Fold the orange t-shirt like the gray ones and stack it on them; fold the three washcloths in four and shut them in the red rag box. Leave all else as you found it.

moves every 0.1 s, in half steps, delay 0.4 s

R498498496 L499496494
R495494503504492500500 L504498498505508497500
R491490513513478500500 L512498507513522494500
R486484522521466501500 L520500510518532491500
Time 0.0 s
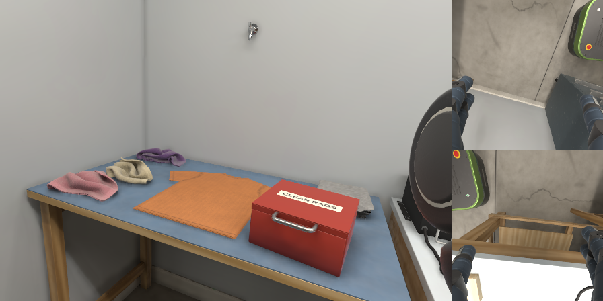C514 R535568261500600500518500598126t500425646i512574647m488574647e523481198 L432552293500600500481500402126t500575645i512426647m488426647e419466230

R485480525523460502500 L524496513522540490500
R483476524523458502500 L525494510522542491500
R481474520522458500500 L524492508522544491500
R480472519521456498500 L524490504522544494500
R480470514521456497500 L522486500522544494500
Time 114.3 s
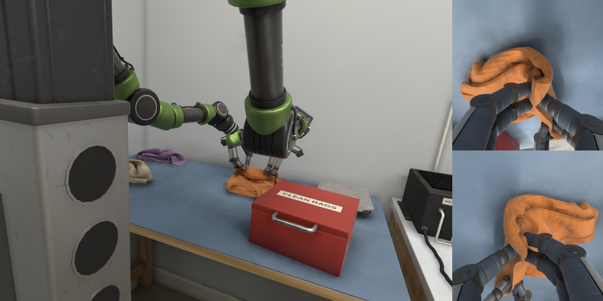C514 R549588495468595502490499400000t500483645i512502646m488499646e529531398 L525588505530592475576493564001t500518644i512499645m488500645e442525441

hold
R499500498
hold
L499498498
R499498498
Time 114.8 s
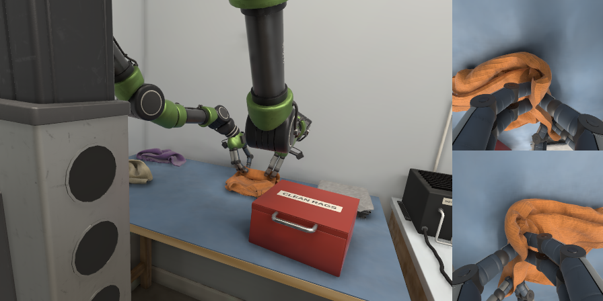C514 R550590498470595504488500401000t500483645i512502646m488499646e529529400 L527591509531592477575491566001t500518644i512499645m488500645e443523443

hold
hold
hold
hold
hold
hold
L497498499
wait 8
R500496500t500523489i500485491m500484490 L498496501t500478490i500515492m500515492
R501494502t500511495i500499497m500498497 L499494503t500489495i500501497m500501497
R502490504t500494500i500519501m500521501 L500490504t500506500i500481501m500481501
R503488505t500483501i500530501m500528501 L500488504t500516501i500470501m500474501
R504488505t500480502i500529501m500527501 L498488505t500519502i500472501m500468501
R503490505i500518500m500521500 L500490504i500480500m500479500
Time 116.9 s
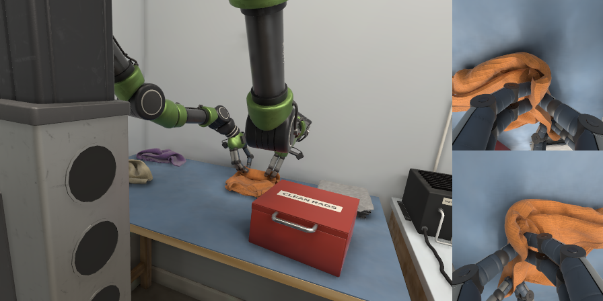C514 R551590499470595504487500401001t500483644i512503645m488500646e529529400 L527590509531592477575491566002t500518644i512499645m488500645e443523443

R505492511t500495500i500507500m500511500 L504490513t500505500i500492500m500489500
R508492521 L509492522
R513490527t500501500 L511488532t500499500
R516488532 L510488535
R517484530 L509482533
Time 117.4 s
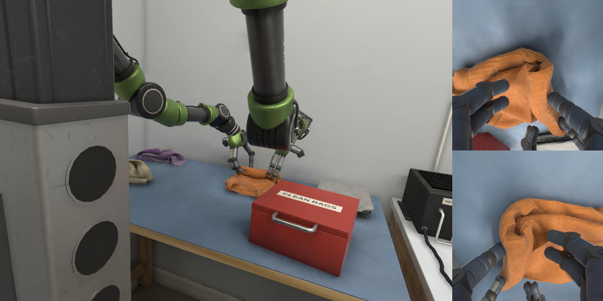C514 R552589500470595504487500401050t500465646i512533646m488531647e530528402 L527589511531592477575491566051t500535646i512467646m488467646e444522444

R515480526502500499500 L505478529503500501500
R512474516505498497500 L499470521506504499500
R509464509506496495500 L492462515511506499500
R510456502509494491500 L484454512514510497500
R509448500511492490500 L478446510517512498500
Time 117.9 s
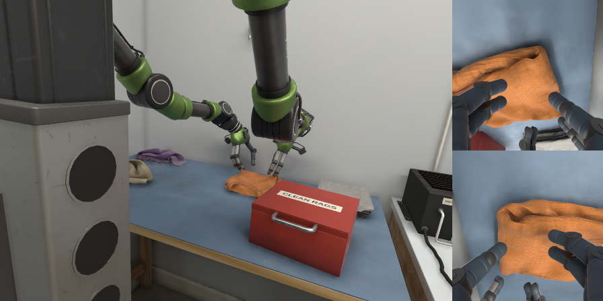C514 R555587506470595504487500401050t500466646i512533647m488533647e533523408 L530586517531592477575491566050t500534645i512467647m488467646e448515451

R510444497511492490500 L476442510517514498500
R509440496510490488500 L475442508518518500500
R505442493507490488500 L476444505520522504500
R504446489507488488500 L474446501520526508500
R500448487505488488500 L475448499520528510500
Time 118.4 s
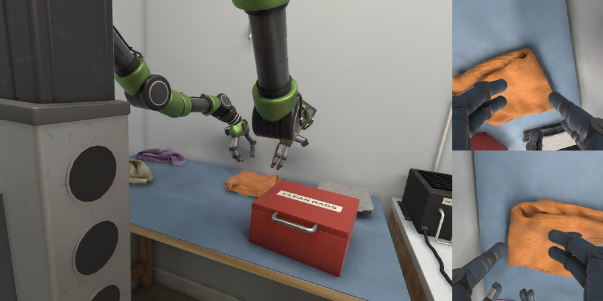C514 R557578508474596509491507401050t500466646i512533647m488533647e533524406 L527578521531594484579485560050t500534646i512467647m488467646e445518449

R498450483505486488500 L473450495519530511500
R498452481505488487500 L473454491518528509500
R497456479503488488500 L472456489518528509500
R495458480504490489500 L474460488515524508500
R495460480504490489500 L476462487515522508500
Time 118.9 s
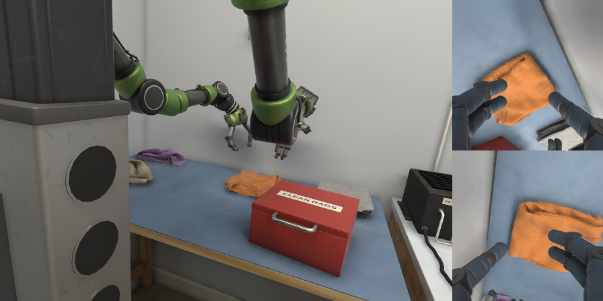C514 R558568506482598512500512401050t500466646i512533647m488533647e532526404 L522567522524597492588481543050t500534646i512467647m488467646e443521448

R495466480503490492500 L479466488512520507500
R493470481503492492500 L479472488512518505500
L485480492509512505500
R496488491
hold
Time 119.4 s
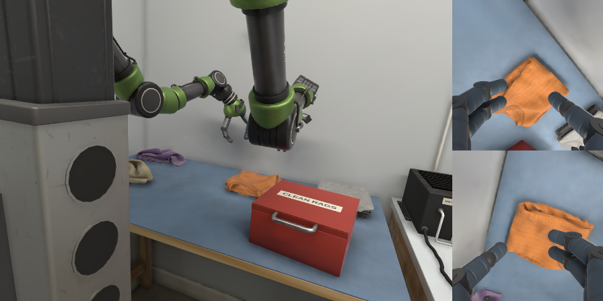C514 R558560502489598513509514401050t500466646i512533647m488533647e530528401 L517559520518598500595483526050t500534646i512467647m488467646e441523446

L498498496500502500500
R499498498
hold
L496500500501502502500
L478506506510510506500
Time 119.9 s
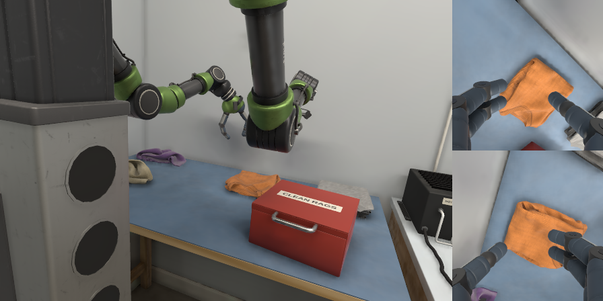C514 R558557501491599514511515402050t500466646i512533647m488533647e530529400 L515557519516599503597484520050t500534646i512467647m488467646e441523445

L461512512521520512500
L448516516528528516500
L444516518531532518500
L443514516531534518500
L444512518531536518500
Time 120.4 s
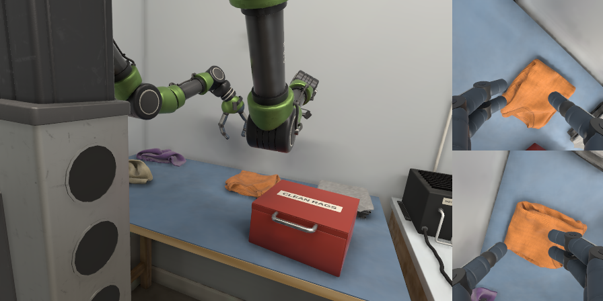C514 R558557501490599514511515402050t500466646i512533647m488533647e530529400 L513558520513599506598486514050t500534646i512467647m488467646e440524444

L446510517531536518500
L451510517531538518500
L454508516529538519500
L456506515529538519500
L460502513529538519500
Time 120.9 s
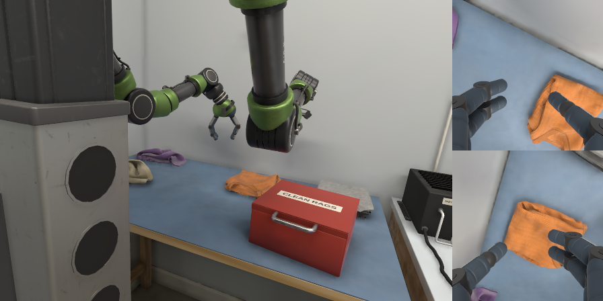C514 R558557501490599514511515402050t500466646i512533647m488533647e530529400 L502561525505597525599498489050t500534646i512467647m488467646e436527441

L463502511527540518500
L465500510527540518500
L469500509526540516500
L472498507526540516500
L474498506526542516500
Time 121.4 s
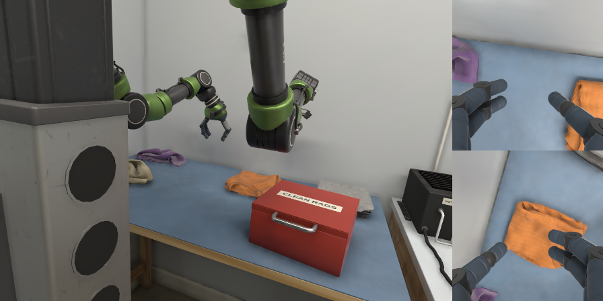C514 R558557501490599514511515402050t500466646i512533647m488533647e530529400 L494562528502590544592515464050t500534646i512467647m488467646e432530438

L476496505526542516500
L479496503525542515500
L483496502523542515500
L487494500523542515500
L488496497523544515500
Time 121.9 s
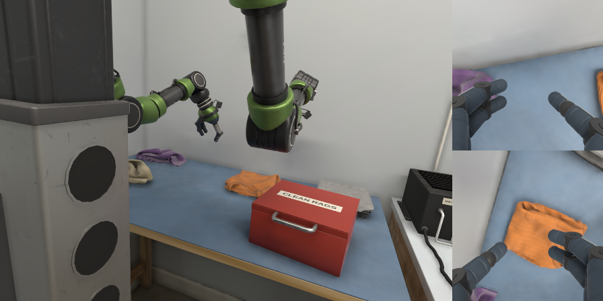C514 R558557501491599514511515402050t500466646i512533647m488533647e530529400 L488562531507581558576533444050t500534646i512467647m488467646e429533435

L491496495522544514500
L493494495522544514500
L494494492522544514500
L496494491521544512500
L497492490521544512500
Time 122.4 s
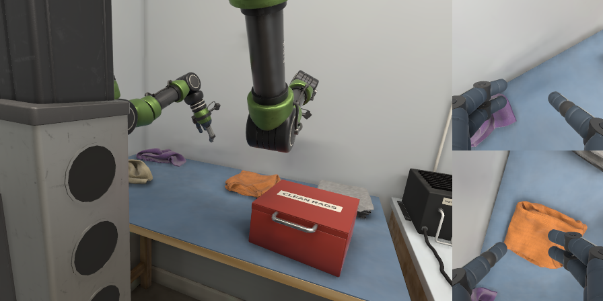C514 R558557501491599514511515402050t500466646i512533647m488533647e530529400 L486561531518572567553550432050t500534646i512467647m488467646e426535432

L498492487521544512500
L500494487521544512500
L501494484521546512500
L503494483521546512500
L504494480521546512500
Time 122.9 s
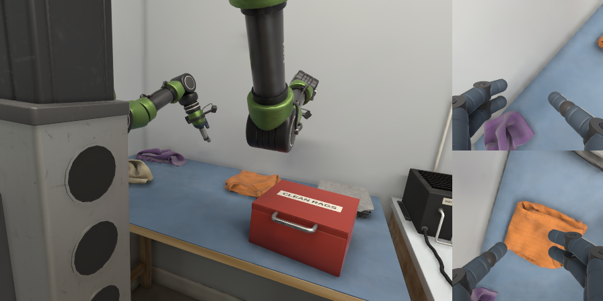C514 R558557501491599514511515402050t500466646i512533647m488533647e530529400 L485560530533564569526565428050t500534646i512467647m488467646e424536429

L504494480520546510500
L503496479520544510500
L505496478520544510500
L504496476521546512500
L506496475521546512500
